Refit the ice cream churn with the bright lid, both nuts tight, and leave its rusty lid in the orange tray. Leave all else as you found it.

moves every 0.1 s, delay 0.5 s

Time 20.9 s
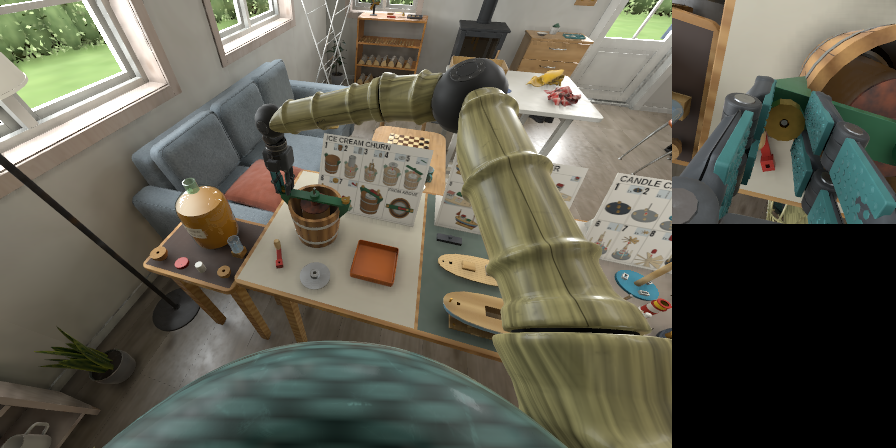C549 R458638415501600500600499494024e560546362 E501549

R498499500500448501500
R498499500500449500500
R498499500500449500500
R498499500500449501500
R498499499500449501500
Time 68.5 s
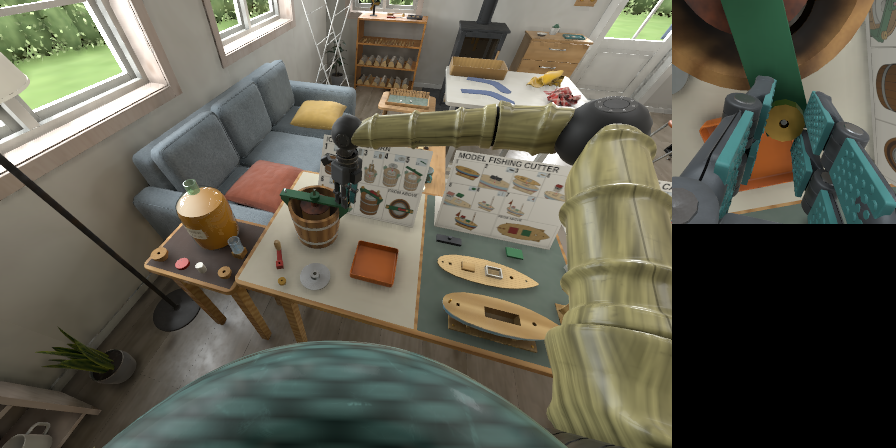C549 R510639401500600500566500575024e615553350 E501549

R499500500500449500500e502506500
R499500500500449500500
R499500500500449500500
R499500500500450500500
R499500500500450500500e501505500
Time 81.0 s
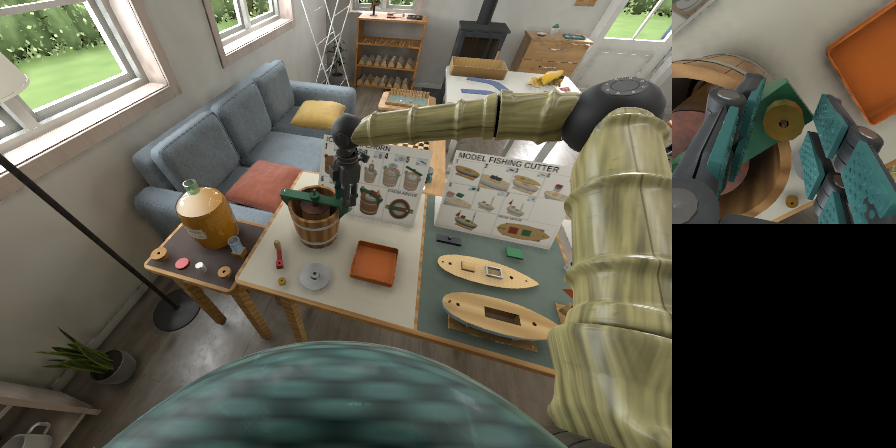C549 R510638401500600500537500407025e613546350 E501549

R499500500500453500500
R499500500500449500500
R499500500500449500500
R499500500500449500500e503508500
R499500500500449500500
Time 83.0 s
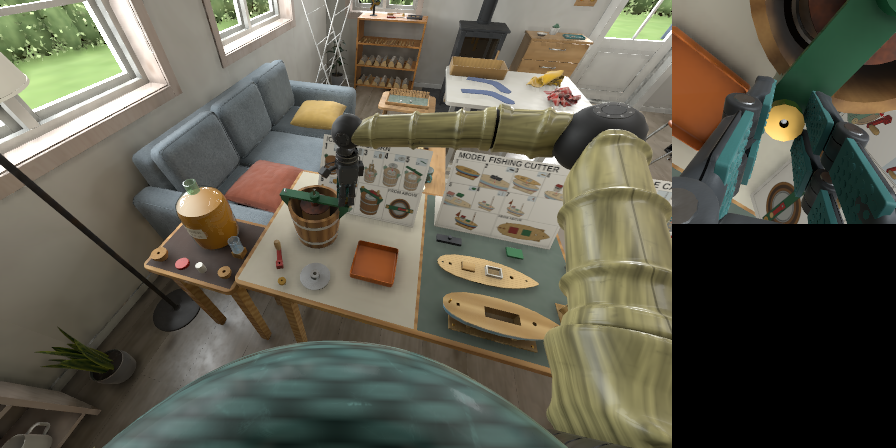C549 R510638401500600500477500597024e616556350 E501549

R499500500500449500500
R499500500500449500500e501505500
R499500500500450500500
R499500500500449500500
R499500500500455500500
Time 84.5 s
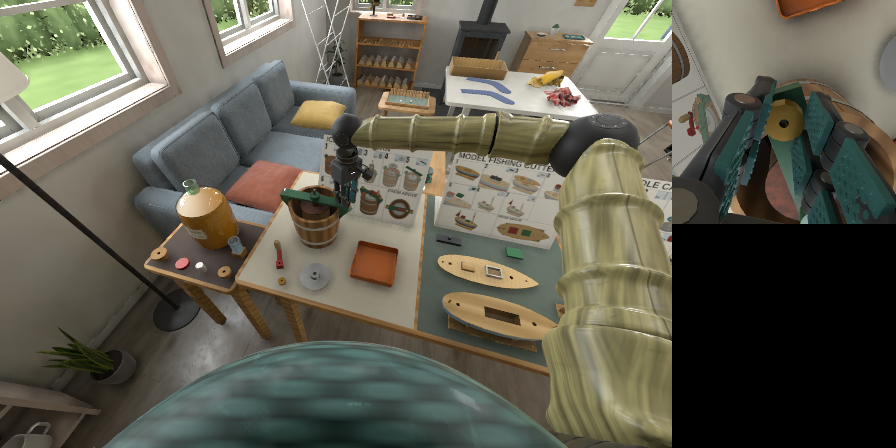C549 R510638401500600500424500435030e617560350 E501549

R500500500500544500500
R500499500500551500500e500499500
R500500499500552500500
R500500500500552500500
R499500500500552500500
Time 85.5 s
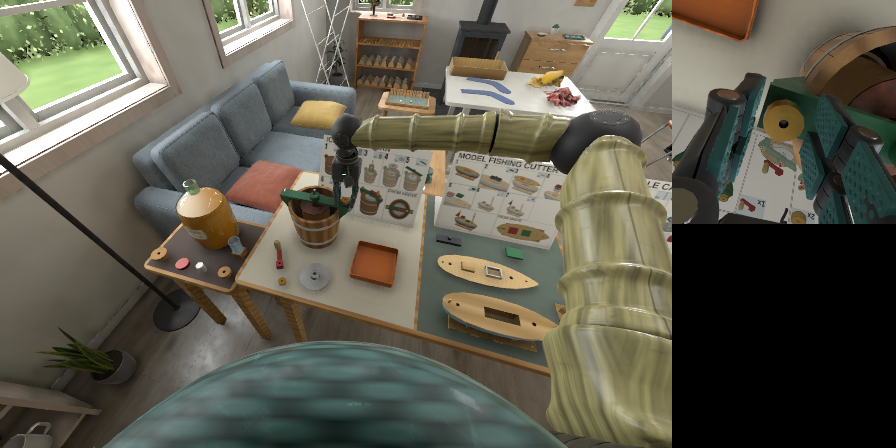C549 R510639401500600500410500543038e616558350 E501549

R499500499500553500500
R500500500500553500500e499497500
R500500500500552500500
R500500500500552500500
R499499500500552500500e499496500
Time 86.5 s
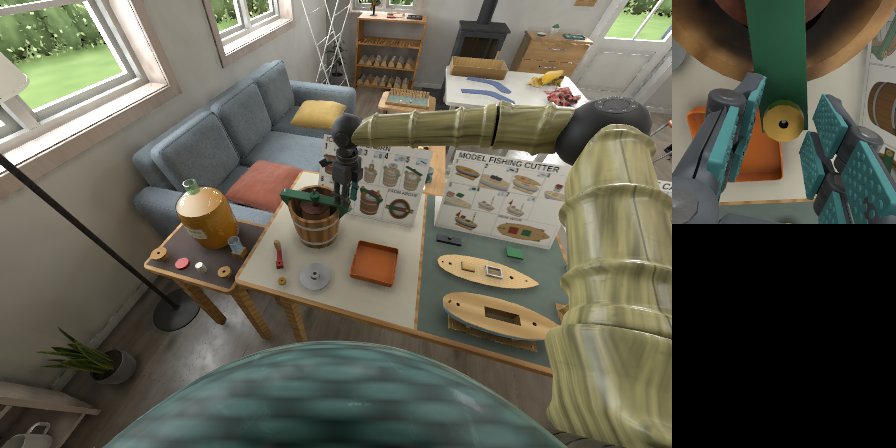C549 R510638401500600500574500567038e615553350 E501549

R500499500500552501500
R500499500500552501500
R500500499500552500500e497493500
R500500499500552500500
R499500500500552500500e498495500
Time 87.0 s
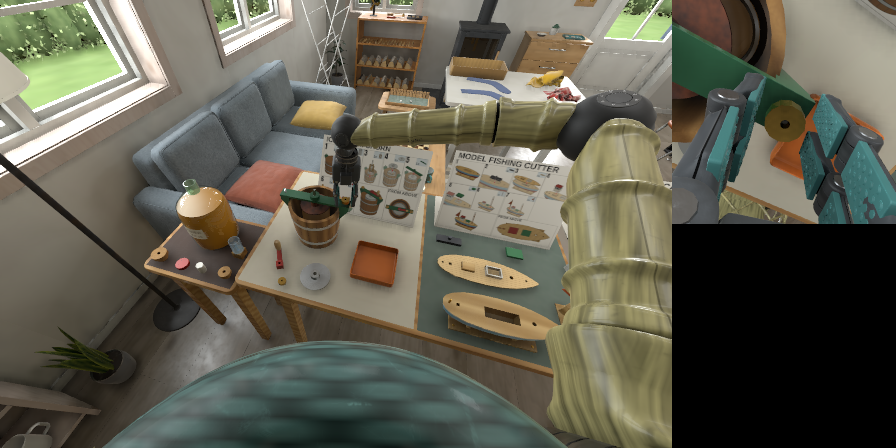C549 R510638401500600500597500476038e614550350 E501549

R500500500500553500500
R500500500500546500500
R500499500500526500500
hold
hold
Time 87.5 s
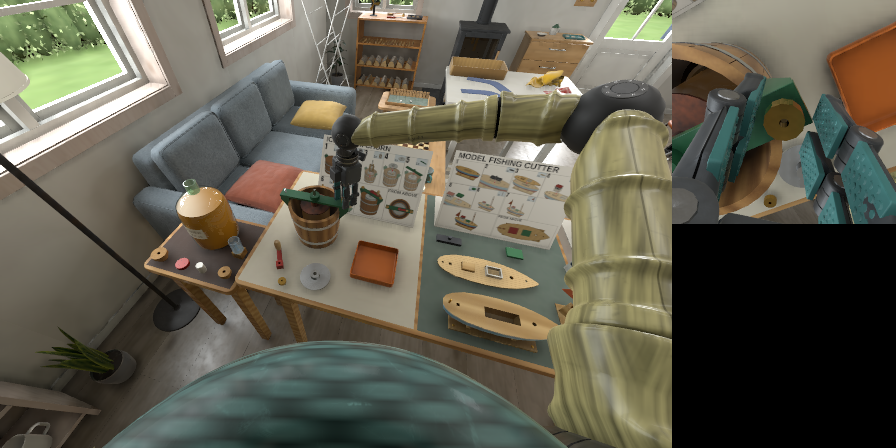C549 R510638401500600501543501410038e614547350 E501549

R500500500500500500462
hold
hold
hold
R499500500500499500500
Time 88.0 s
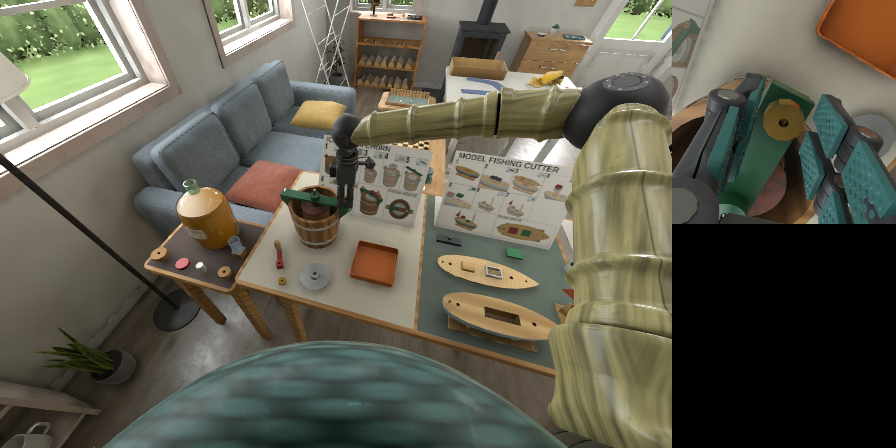C549 R510638401500600500492500400038e613545350 E501549

R499500500500485500500
R499500500500464500500
R499500500500452500500e504509500
R500500500500450500500
R499500500500450500500
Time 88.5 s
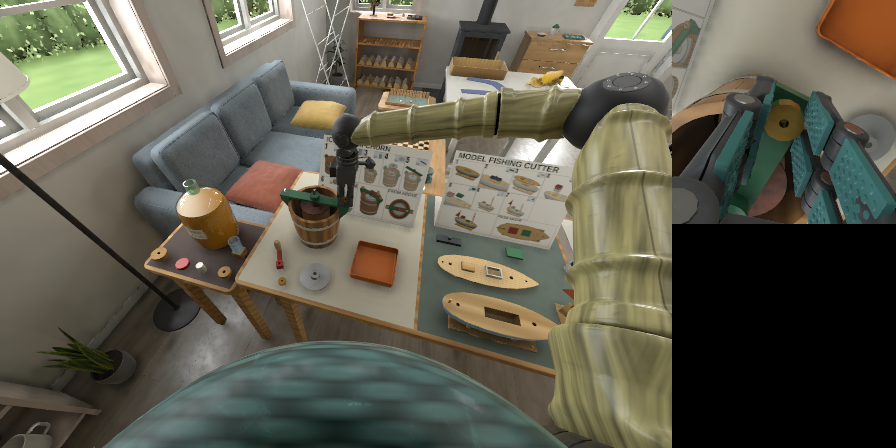C549 R510638401500600500492500400024e612545350 E501549

R499500500500449500500e501507501
R499500500500449500500
R499500500500449500500e501508501
R499500500500449500500
R499500500500450500500
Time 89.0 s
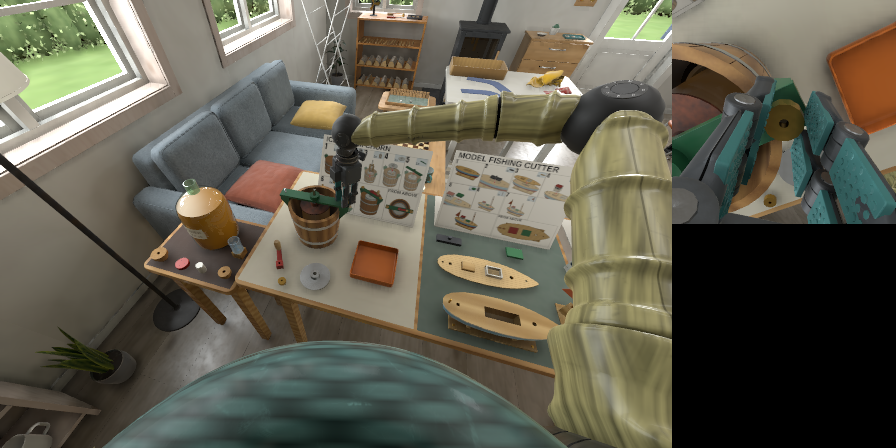C549 R510638401500600500567500426024e614548350 E501549

R499500500501450500500e500506501
R499500500501449500500
R499500500500449500500e500506501
R499500500500449500500
R499500500501449500500e502507500
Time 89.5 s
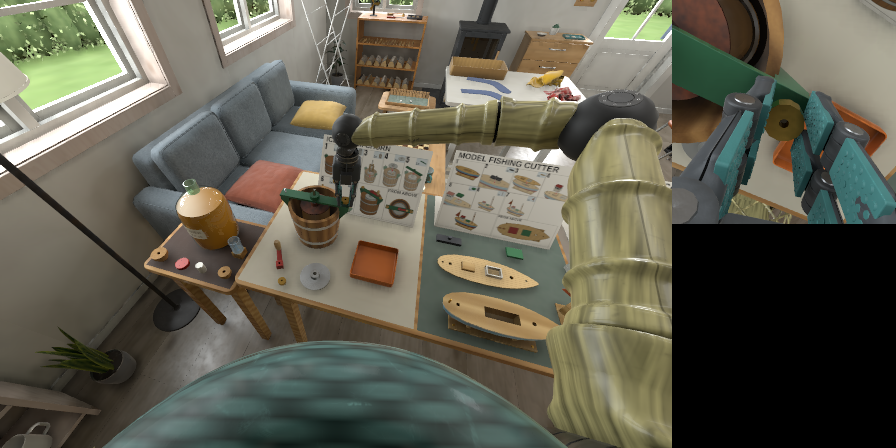C549 R510638401500600500599500512024e615551350 E501549

R499500500501449500500
R499500500501450500500
R499500500501450500500e502506500
R499500500501449500500
R499500500500449500500
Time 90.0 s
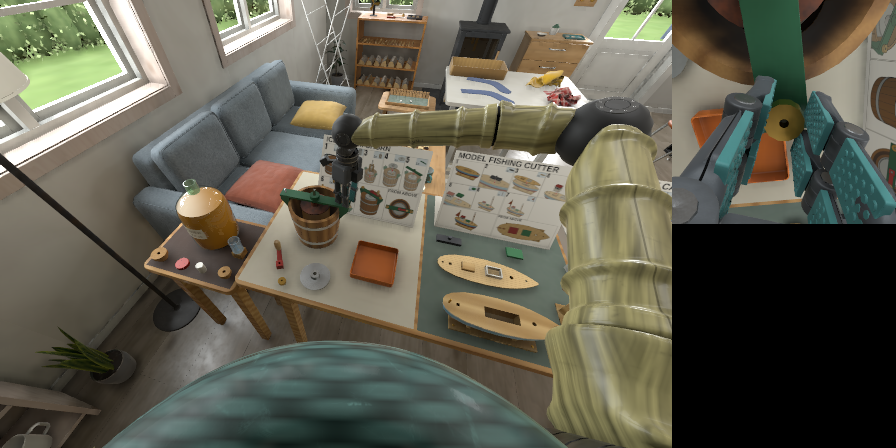C549 R510638401500600500548500588024e616554350 E501549

R499500500500449500500
R499499500501449500500e501505500
R499499500501449500500
R499499500500450500500
R499499500500450500500
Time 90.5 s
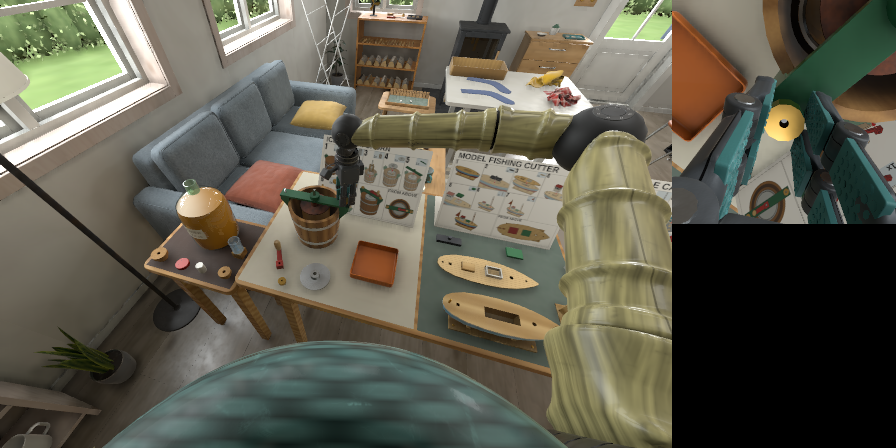C549 R510638401500600500457500590024e616557350 E501549

R499499499500449500500e501505500
R499499500500449500500
R499499500500449500500
R500499499500454500500
R500498499500473500500
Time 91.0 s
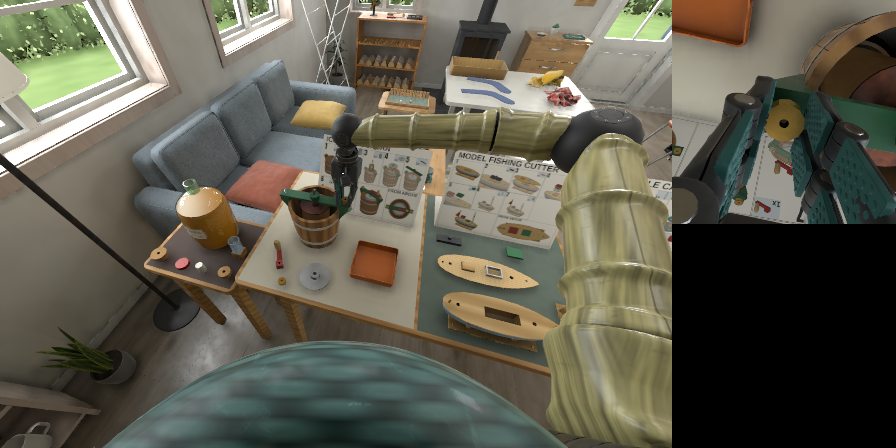C549 R510638401500600500404500526024e616558350 E501549

R499497500500491500500
R499497500
hold
hold
R500499500
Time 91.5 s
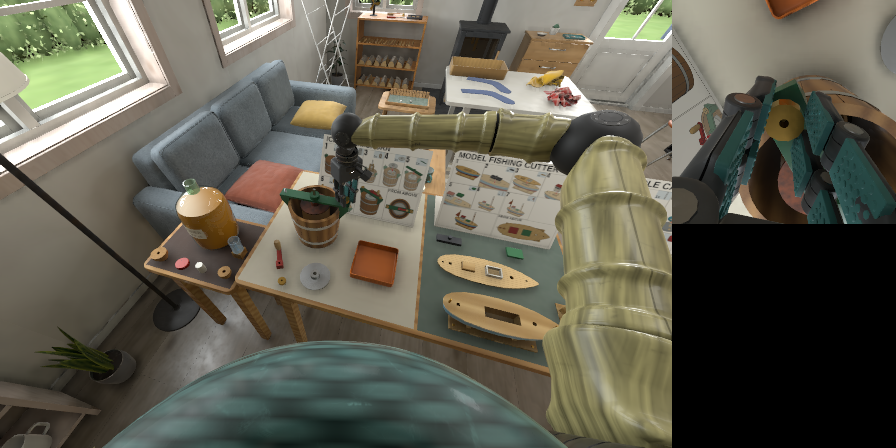C549 R510637401500600500419500441024e617559350 E501549

R500493500e502500499
R500486498500501500500e504498498
R499481487500508500500e504492497
R497482475500517500500
R496490464500528500500
R496499457499536500500
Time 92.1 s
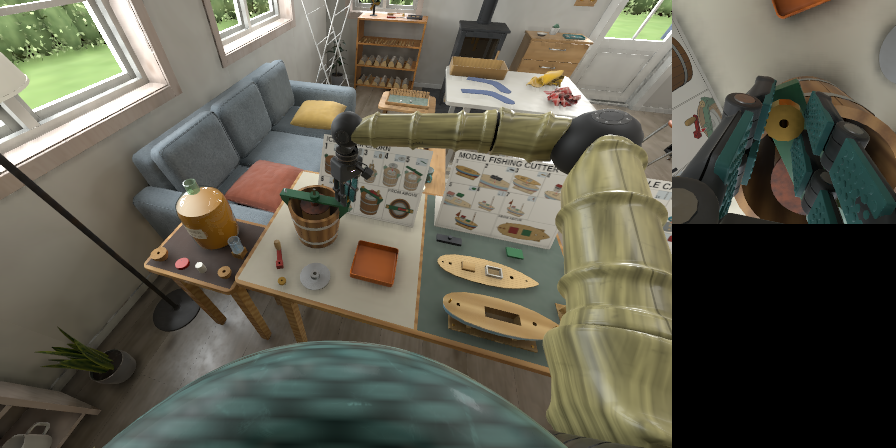C549 R510636401500600500420500440024e617559350 E501549

R496508454499540500500
R496515456499542500500e506502497
R496521457499542501500e505507498
R496529462499542501500e503512500
R497535468499542500500e499518503
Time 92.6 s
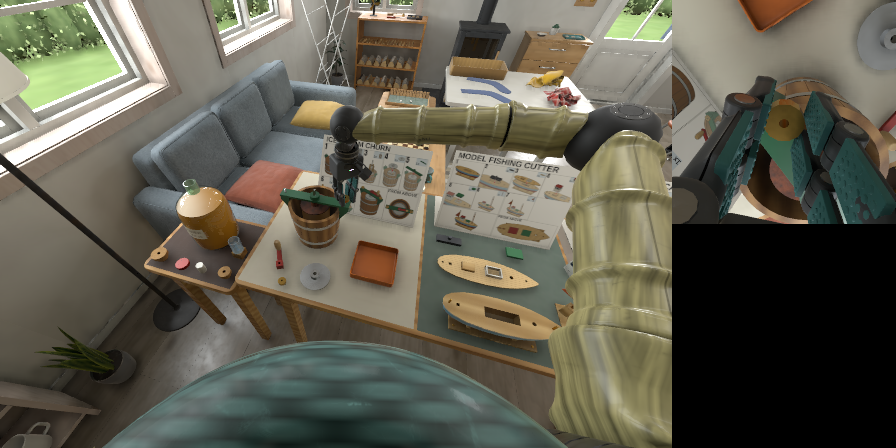C549 R509630389500600501405500468024e621554347 E501549

R497541473499543500500e498522504
R498546479500545500500e498526504
R498550483500546500500e497532504
R499554489500545500500e496536504
R499559493500542500500e495540503
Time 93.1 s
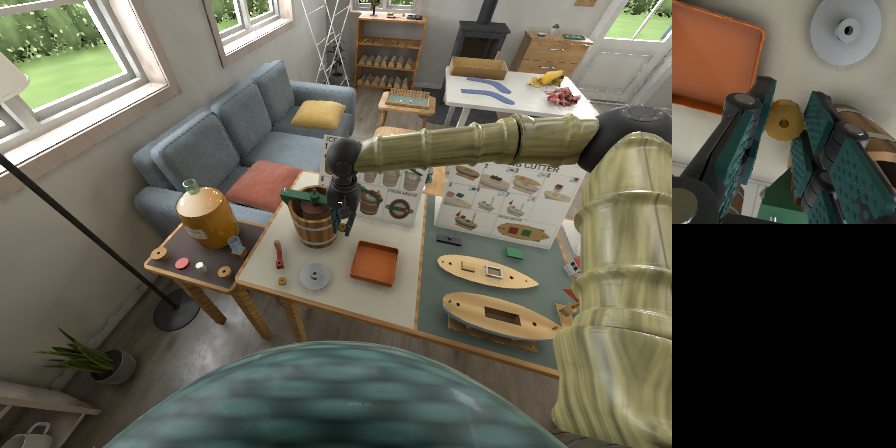C549 R507638369500600501407500536024e623556347 E501549

R499554497501530501500e496536501
R500545498501513501500e496529500
R500530500e497518500
R500519500e497512500
R500510500
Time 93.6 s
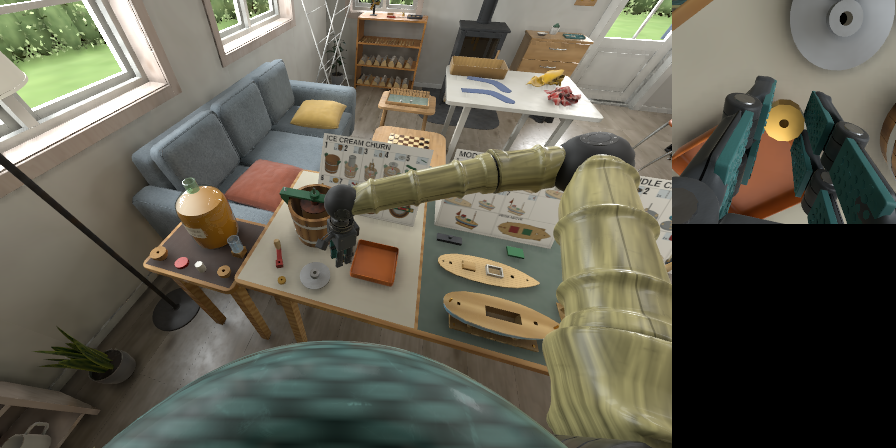C549 R507663358501600500464501593024e620570349 E501549

hold
hold
R500501500500500500521
hold
hold
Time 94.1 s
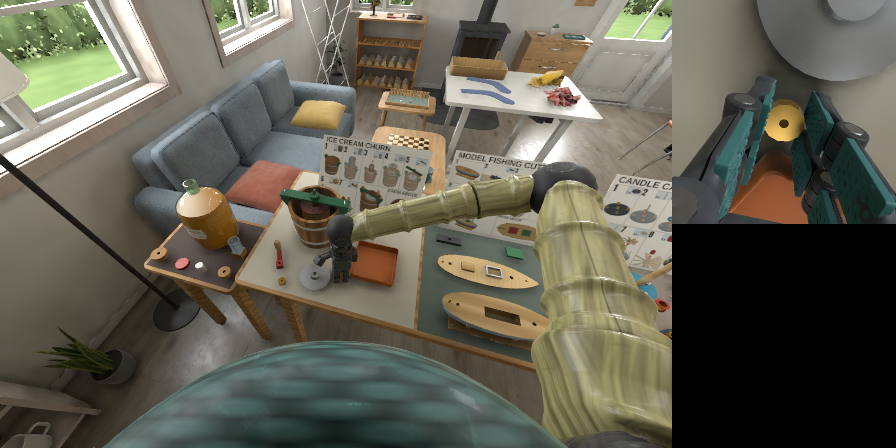C549 R507686357500600500490500600024e618585349 E501549

R499499500
hold
hold
R500498500500500500509
R500491500
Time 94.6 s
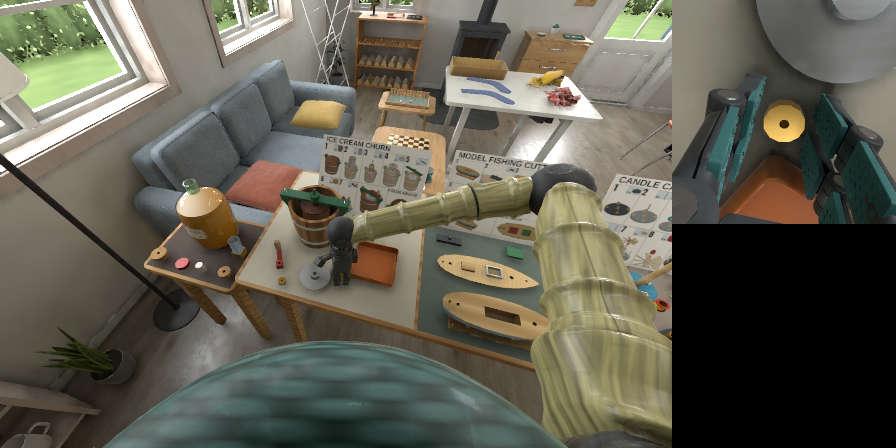C549 R507687357500600500490500600045e618586349 E501549

R500480500
R500464500500501499500e506480499
R499450501500503499500e505473499
R498442504500505500500e505467499
R496437509499507500500
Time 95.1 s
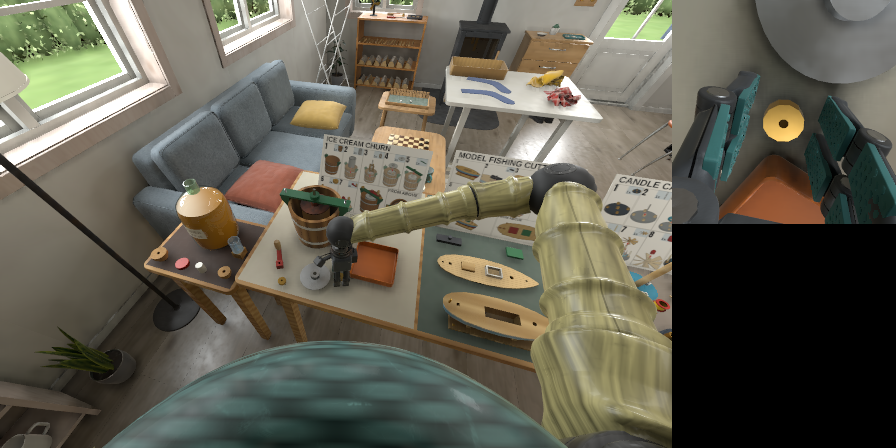C549 R506685357500600500490500600054e618585349 E501549

R494436514499508500500e500466499
R491438520500508500500e497469500
R488444528500508500500e489471503
R484449536499508499500e484473506
R481457544499508499500e478480509
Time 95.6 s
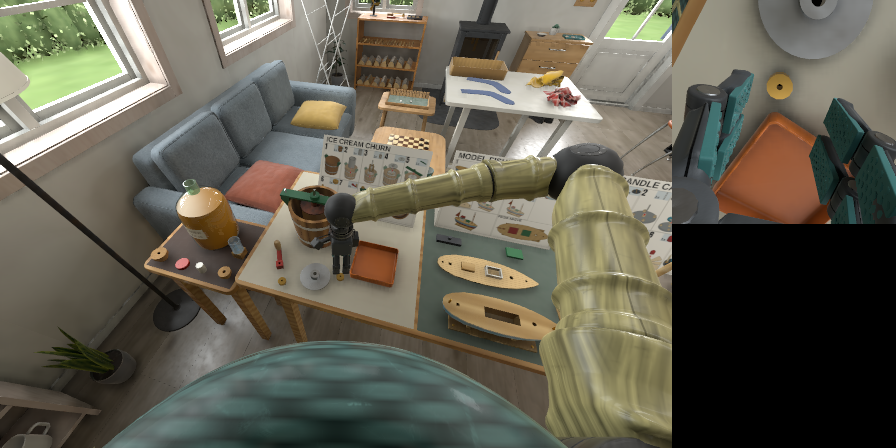C549 R506659359500600500497500600054e621569349 E501549

R477465550500507500500e473485511
R476476555501507500500e468490513
R476486557501508500500e465496514
R476499556501508500500e462504515
R478509551501506500500
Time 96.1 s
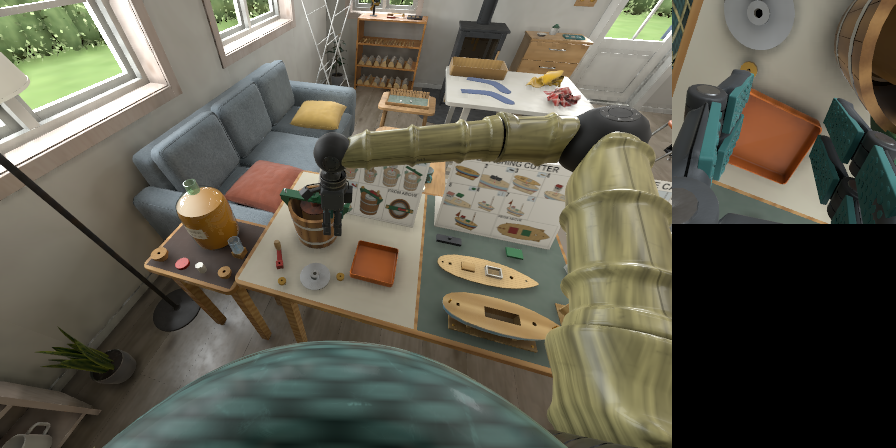C549 R499629375500600500512500599054e615555351 E501549

R486517532501504500500
R495519513
R500513503
hold
hold
